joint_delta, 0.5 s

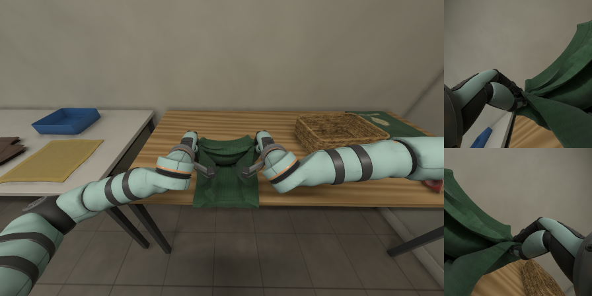R joints 98 61 -90 126 41 -97 135, 574 -121 208, 62 0 -79, 79 0 62, 2, tips 12 31 104, 19 43 106, 4 46 106. L joints 64 43 -49 123 34 -108 106, 573 90 208, 62 0 -79, -79 0 -62, 0, tips 13 -30 105, 18 -43 106, 3 -43 107. Torso joints 203. Base. Head 0 30. Camera 177 0 533, 76 0 -64, 0 -100 0

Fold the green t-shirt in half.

R417471471546415383590498t505535480i496474485m501487493 L428493436545373484551499t505464480i495526484m502515491 T501 B500500500 E500501
